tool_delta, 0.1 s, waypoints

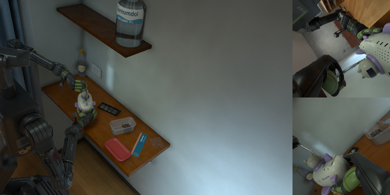R -226 1191 1294, -29 11 95, 96 3 29, 73, tips 16 3 125, 21 92 126, 4 90 125, -12 85 121, -28 104 102. L -218 1021 1306, 100 8 3, -3 -3 100, 0, tips 18 -38 106, 19 -54 107, 6 -45 62, -10 -44 55, -22 -42 50. Base. Camera 1271, 9 62 78, 99 -14 0

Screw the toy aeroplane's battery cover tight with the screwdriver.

R500500500500501500486t504554487i499463496m502481497r500500500l500501499 L503501499489501500500t505476485i508528470m500500500r500500500 B500499500
